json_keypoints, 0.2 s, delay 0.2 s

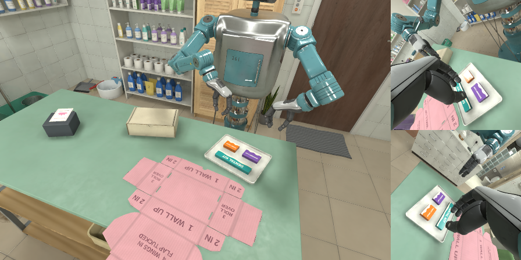R 534 9 981, 9 1 -100, 25 97 4, 23, tips 15 28 124, 21 66 125, 4 66 126. L 545 242 982, 8 -6 -100, 25 97 -4, 24, tips 15 -27 125, 21 -66 125, 4 -66 125. Base. Camera 1264 192 1465, -72 -29 -63, -40 92 3
{"right": {"points": [522.6, 6.9, 1100.3, 528.3, -12.5, 980.1, 538.9, 29.5, 981.6], "thumb": [15.0, 27.8, 124.2], "index": [21.1, 66.0, 125.5], "middle": [4.2, 66.2, 125.7]}, "left": {"points": [536.1, 248.5, 1101.1, 550.8, 262.6, 980.8, 539.8, 220.5, 982.4], "thumb": [15.1, -27.2, 124.5], "index": [21.1, -65.8, 125.3], "middle": [4.3, -65.7, 125.4]}, "base": [0.0, 0.0, 0.000]}

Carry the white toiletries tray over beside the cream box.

{"right": {"points": [524.1, 6.7, 1056.8, 529.6, -12.8, 936.5, 540.3, 29.4, 938.1], "thumb": [15.1, 27.8, 124.4], "index": [21.0, 66.3, 125.5], "middle": [4.2, 66.8, 125.3]}, "left": {"points": [537.5, 248.1, 1057.6, 552.0, 262.2, 937.3, 541.1, 220.1, 938.9], "thumb": [15.3, -27.2, 124.6], "index": [21.0, -66.3, 124.7], "middle": [4.3, -65.9, 125.5]}}
